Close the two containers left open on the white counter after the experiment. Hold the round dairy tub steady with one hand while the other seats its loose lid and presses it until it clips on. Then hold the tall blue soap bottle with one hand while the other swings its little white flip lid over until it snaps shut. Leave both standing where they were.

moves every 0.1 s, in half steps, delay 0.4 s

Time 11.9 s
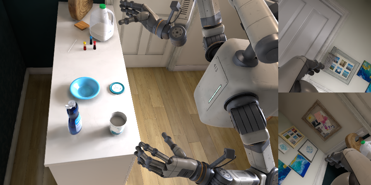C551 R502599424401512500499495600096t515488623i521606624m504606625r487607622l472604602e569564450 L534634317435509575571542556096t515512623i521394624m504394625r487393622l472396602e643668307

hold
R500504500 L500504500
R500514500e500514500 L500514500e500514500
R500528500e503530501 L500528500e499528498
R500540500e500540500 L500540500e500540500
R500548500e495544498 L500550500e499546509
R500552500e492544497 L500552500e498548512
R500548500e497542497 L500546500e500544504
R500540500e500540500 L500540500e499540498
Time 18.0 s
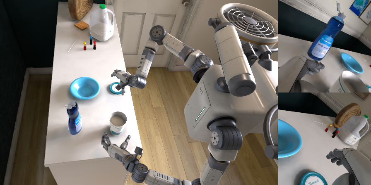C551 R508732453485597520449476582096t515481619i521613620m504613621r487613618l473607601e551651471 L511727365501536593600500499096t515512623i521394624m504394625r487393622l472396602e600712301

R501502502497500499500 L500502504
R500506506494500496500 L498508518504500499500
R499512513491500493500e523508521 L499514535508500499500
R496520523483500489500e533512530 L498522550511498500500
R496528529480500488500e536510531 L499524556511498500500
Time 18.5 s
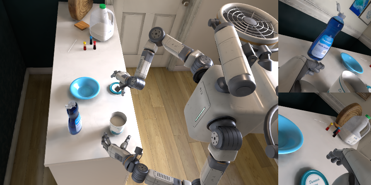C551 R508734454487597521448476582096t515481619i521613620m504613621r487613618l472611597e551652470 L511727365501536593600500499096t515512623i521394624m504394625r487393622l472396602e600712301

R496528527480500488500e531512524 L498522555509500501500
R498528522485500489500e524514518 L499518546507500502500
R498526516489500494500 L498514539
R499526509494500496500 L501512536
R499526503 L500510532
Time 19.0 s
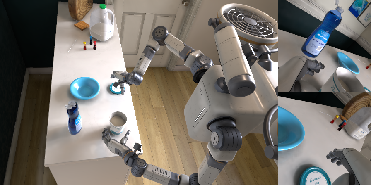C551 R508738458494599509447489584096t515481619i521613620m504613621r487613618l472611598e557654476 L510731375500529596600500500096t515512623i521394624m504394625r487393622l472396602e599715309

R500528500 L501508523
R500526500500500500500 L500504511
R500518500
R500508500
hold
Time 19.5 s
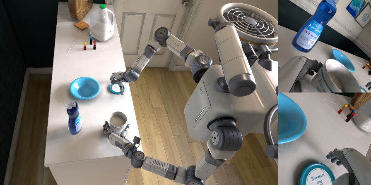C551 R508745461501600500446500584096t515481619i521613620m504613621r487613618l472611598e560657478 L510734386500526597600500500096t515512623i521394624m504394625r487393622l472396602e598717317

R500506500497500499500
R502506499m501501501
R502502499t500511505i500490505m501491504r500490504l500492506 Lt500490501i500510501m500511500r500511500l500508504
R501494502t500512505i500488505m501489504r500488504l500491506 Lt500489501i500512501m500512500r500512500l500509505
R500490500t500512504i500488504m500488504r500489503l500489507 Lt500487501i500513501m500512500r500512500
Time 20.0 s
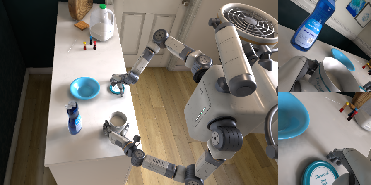C551 R508749462500600501446499584096t515481619i521613620m503613621r487613618l472611598e559659477 L510735387500526597600500500096t515512623i521394624m504394625r487393622l472396602e597717318

Rt500510501i500491501m500489502r500488501l500492504 Lt500488500i500511500m500512500r500512500l501507503
Ri500493501m500488501r500490500l500492504 Lt500498500i500501500m500501500r500506500
Rt500497499i500497501m500499500r500496500l500497501 Lt500495501i500502500m500499500
Rt500503501i500495502 Lt500488501i500503501m500499500
Rt500510503i500494502m500501500 Lt500486501i500505501m500501500
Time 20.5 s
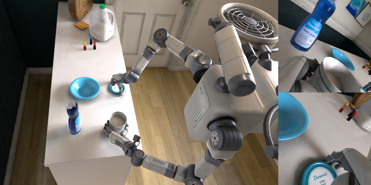C551 R508747461500600501446500584095t515492624i521601625m504603625r487601622l472601604e559658477 L510735387500526597600500500078t515500624i521407626m504406625r488406622l472404607e597717318

Ri500495501m500499500 Lt501486501i500507501m500503500l500502501
Rt500515503i500489500m500493500r500495500l500499501 Li500508500
Lt501488500
R501492502
R501476502t501514503i499491501r500499500 Lr500502500
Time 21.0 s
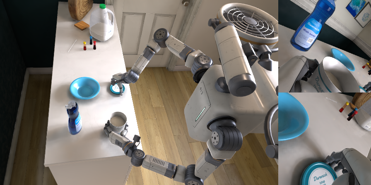C551 R508747461500600500446500584093t515492624i521599626m504600625r487595622l473593608e559658477 L510735387500526597600500500075t515498625i521408626m504407625r487409622l473409608e598717318

R499458498
R500444489500498500500
R502442473500492500500
R505450447502486499500
R507458424502482499500
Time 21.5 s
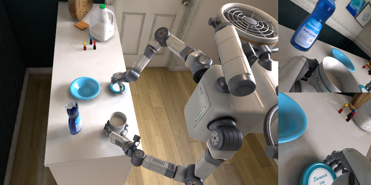C551 R508744462500600500446500584091t515491624i521597625m504598625r487593622l473592608e560657478 L510735387500526597600500500075t515498624i521408625m504408625r487409621l473411609e598717318

R508460411500478500500
R508460411500476500500t499515503m500496500e464478469
R506456412500478500500e464478469
R508452411499478498500e465480466
R509450413499478498500e466480464
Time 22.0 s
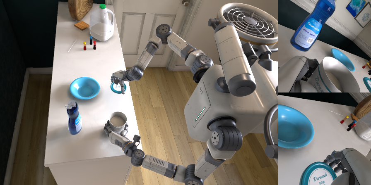C551 R509730448500600501437500578091t516492624i521597625m504598625r487593622l473592608e560652478 L510735387500526597600500500075t515498624i521408625m504408625r487409621l473411609e598717318

R508448415500478500500e465472460
R508452415500478500500e464472452 Le498496501
R508458411500478500500
R508466406500478500500
R507480407499476498500
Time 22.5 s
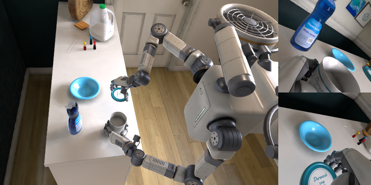C551 R510717424500600500422500563091t515492624i521597625m504598625r487593622l473592608e551647469 L510735387500526597600500500075t515498624i521408625m504408625r487409621l473411609e598718318

R508506411499476498500
R506522422498480501500
R504526445498486501500
R502520467
hold
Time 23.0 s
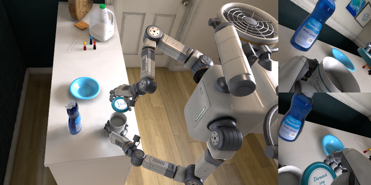C551 R511709399501600501411500545091t515492624i521597625m504598625r487593622l473592608e541641454 L510735387500526597600500500075t515498624i521408625m504408625r487409621l473411609e597717318

hold
R501500502
R500500500500498500500
hold
R500500500
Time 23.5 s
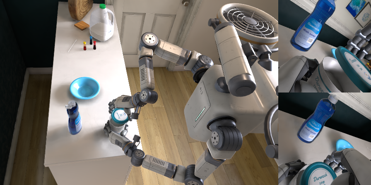C551 R512713389500600500407500537091t515492624i521597625m504598625r487593622l473592608e536644444 L510735387500526597600500500075t515498624i521408625m504408625r487409621l473411609e597717318

R497506499499500498500
R488516498502500493500
R484524498502500488500
R482528498501500487500
R486524497500500489500
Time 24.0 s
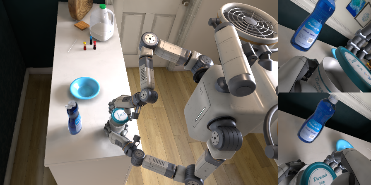C551 R512713389500600500407500537091t515492624i521597625m504598625r487593622l473592608e536644444 L510735387500526597600500500075t515498624i521408625m504408625r487409621l473411609e597717318

R493518498
R499510498
R504506499
R506502498
R508502499
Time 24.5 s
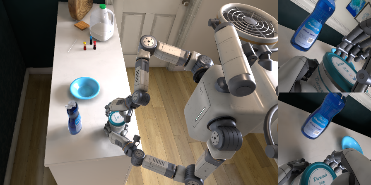C551 R509720388510599501407509537091t515492624i521597625m504598625r487593622l473592608e535647443 L510735387500526597600500500075t515498624i521408625m504408625r487409621l473411609e597717318

R507502497503500501500
R507504497504500505500
R506504498503500507500t500513503i498489502m501495501r501498500
R504504499503500507500
R500506500502500506500
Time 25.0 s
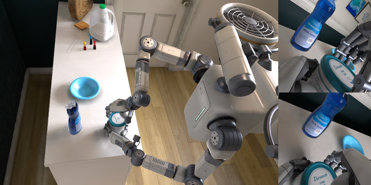C551 R510721388509600501407508537091t515492624i521598625m504599625r487593622l473592608e535648442 L510735387500526597600500500075t515498624i521408625m504408625r487409621l473411609e597717318

R498506501
hold
hold
R501504502i500491501
hold
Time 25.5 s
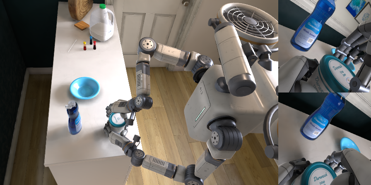C551 R510721388503600504407502537091t515492624i520598625m504598625r488593621l473592608e535649440 L510735387500526597600500500075t515498624i521408625m504408625r487409621l473411609e597717318

hold
Rt500507502i499495501m500498500r500499500
Rt500501500i499500500m500499500r499500500
Rt500498499i500502500m500502500r500502500l500502499
Rt500497499m500504500r500505500l500504499
R500504500t500493497i500508499m500510499r501513500l500510496
Ri500509498r500513499l500511494
Rt500498499r500510499
hold
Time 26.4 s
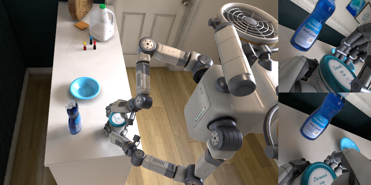C551 R509721388504600504407502537094t515490624i520598625m504599625r487593621l473592608e535649440 L510735387500526597600500500075t515498624i521408625m504408625r487409621l473411609e597717318

R500492500t500502501
R500478500
R496468501501500504500
R491464506504500511500
R484470508505500519500l499504498
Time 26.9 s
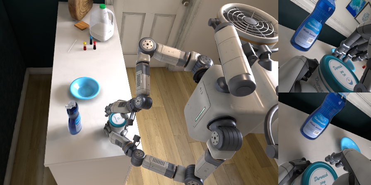C551 R509722388504600504407502537096t515485621i521606624m504608624r487608621l473601604e535649440 L510735387500526597600500500075t515498624i521408625m504408625r487409621l473411609e597717318

R478480511506500526500
R475488512508500531500l499504498
R474492515509498533500
R475492512508498531500
R477494511507500529500l500501499
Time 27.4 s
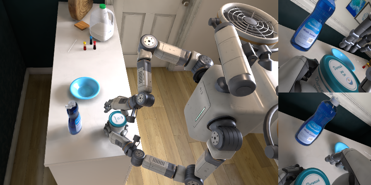C551 R507714390493600507407491537096t515486622i521606624m504608624r487609621l473603603e535644440 L510735387500526597600500500075t515498624i521408625m504408625r487409621l473411609e597717318

R482502509506500521500
R490512506503500514500
R494518502l499503498
R500520500
R502520499
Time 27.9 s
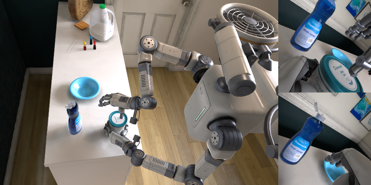C551 R500712393468594514413465535096t515486622i521606624m504608624r487609621l472606601e534645438 L510735387500526597600500500075t515498624i521408625m504408625r487409621l473411609e597717318

R501524502
R501528502
R501532502t504499500
R497502499500500500500t505500500i500501499m500499500r500499500l500501499 L497502499
hold
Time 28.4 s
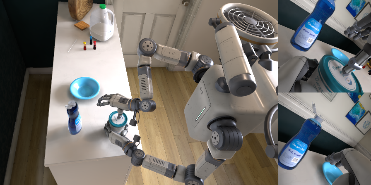C551 R498714394462591515415460534096t513486622i521606624m504608624r487609621l472605602e534647436 L510735387500526597600500500075t515498624i521408625m504408625r487409621l473411609e597717318

R496500500t503499500
Rt499500500
L500500500
Lt500489501i499507501r501502500
R501490502 Lt500495501i499503501m500501500r500501500
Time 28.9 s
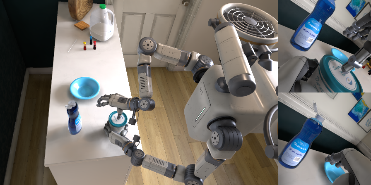C551 R497714394465593513414462535096t516487622i521604625m504608624r487608621l473603603e534646437 L510735387500526597600500500075t516498624i521408625m504408625r487409621l473411609e597718318

R499476503t498500500 Lt500501500i500499500m500499500r500499500
R490454502t499500500 Lt500502500i500497500m500497500r500497500l500498499
R477438501503500501500 Lt500504500i500496500m500495500r500495500l500496498
R460428496 Lt500511499i500488499m500488500r500488500l499487494
R446428493501500502500 Lt500513498i500489498m500488500r500490500l499487495
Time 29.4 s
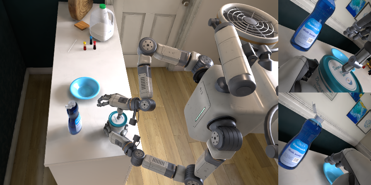C551 R498713394463592514415461534096t516487622i521603625m504608624r488608621l473603603e534646437 L510735387500526597600501500076t515499625i521408626m504408625r488409621l473411609e597718318

R437426493 L500498489t500509499r500493500
R434426491501498504500 L499492475r500495500l499493497
R431426488502498506500 L498486458498500501500l499495497
R431428484502498506500 L497480443496500500500
R429428478501498508500 L493468434489498500500i500496499
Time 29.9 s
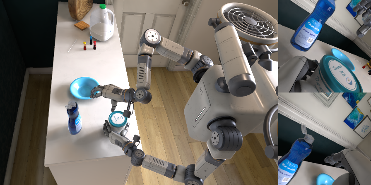C551 R486693393462591514415460534096t515487622i521603625m504608624r488608621l473603603e537635439 L510735387500526597600500500096t515512623i521397625m504394626r488397622l472400605e597717318

R431432473502498510500 L486460432483496500500
R444448455506496515500 L460460447482492498500
R458466433509492522500 L427468468484488498500
R458470433508492525500 L406474485487484499500
R451458451505494519500 L400476492488482498500
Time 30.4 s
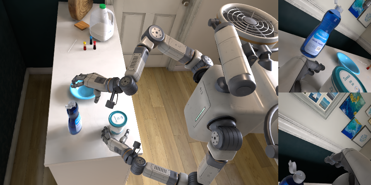C551 R467674389457589516417454532096t515487622i521603625m504608624r488608621l473603603e537629433 L508728372498534594600501501096t515513623i521395625m504393625r487393622l472398604e598714306

R456458470503496512500 L399476495488482498500
R469468482503498507500 L401478494488482498500
R483484489 L405478494488482498500
R492494497 L410480495488482498500
R498500501498500501500 L428484496489486500500
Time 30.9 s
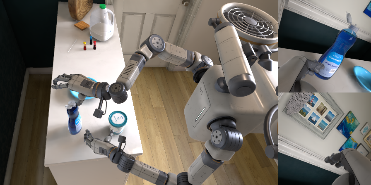C551 R454663376443580519424440524096t515487622i521603625m504608624r488608621l473603603e537629417 L484721366487545588599500515096t515512623i521394624m504393625r487393622l472398604e579710309

L450488498492490501500
L473494498
hold
L498500501500498500500
L500502500l500498499
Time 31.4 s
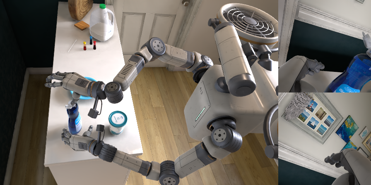C551 R451660374441579519425438524096t515487622i521603625m504608624r487608621l473603603e537630415 L464716365476552582596500527096t515512623i521394624m504393625r487393622l472398603e565704316

hold
hold
hold
L500500500
hold
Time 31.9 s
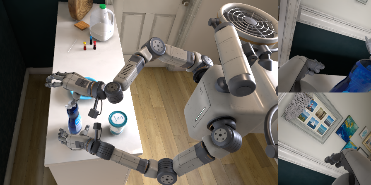C551 R451661374441579519425438524096t515487622i521603625m504608624r487608621l473603603e537630415 L461716365475553581596501530096t515512623i521394624m504393625r487393622l472397603e562703317

Rl499502499
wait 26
L498504512503500501500t500491502i500506501m500505500r500505500l500503502e497496499
L494508524507500502500i500508501e493494498
L491512538512500502500i500508501r500505500l500503502e488490503
L489516547512500504500m500505500r500505500l500504502e487492516
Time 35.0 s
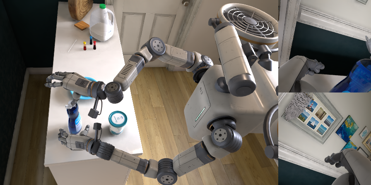C551 R451661374441579519425438524096t515487622i521604625m504608624r488608621l472605602e537630415 L461716365475553581596501530096t515513623i521394624m504393625r487393622l472396602e562703317

L488516546510500505500i500501500
L489514539m500499500r500503500
L490512536503500501500t500495501i500503500m500499500
L490510534t500501500i501500500m500500499
L491510532t500496501i500502501m500503500
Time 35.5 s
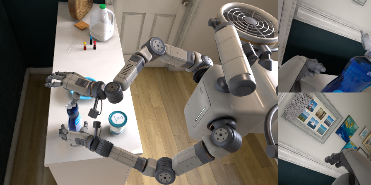C551 R451660374441579519425438524096t515487622i521604625m504608624r488608621l472605602e537630415 L460718373474547584596500529088t515504625i521403625m504399625r488399622l472400605e560701319

L492508524t500492501i500504501m500504500
L497504514t500488501i499506501m500504501
Li500505500
Lt500508498i500495499m500499500
hold
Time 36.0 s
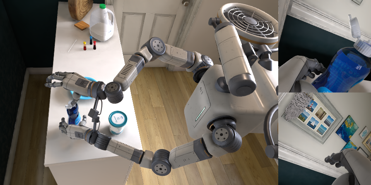C551 R451661374441579519425438524096t515487622i521604625m504608624r488608621l472605602e537630415 L457721382473544586596500529085t515502625i521404626m504401625r488402622l472404606e557699326

hold
hold
hold
hold
hold
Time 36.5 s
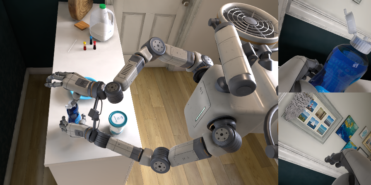C551 R451661374441579519425438524096t515487622i521604625m504608624r488608621l472605602e537630415 L456722384473544586596500529080t515499625i521405626m504403626r488402622l472404606e557699328

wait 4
L498502501t500490500i500508500m500508500r500508500l500508503
Lt500486500i500512500m500512500r500512500l500512503
Lt500487500i500511500m500512500r500512500l500512502
Lt500488500i500511500m500512500r500512500l500509500
Lt500494501i500512500m500512500r500512500
Lt500501500i500512500m500512500r500501500l500493499
Lm500501500l500493500
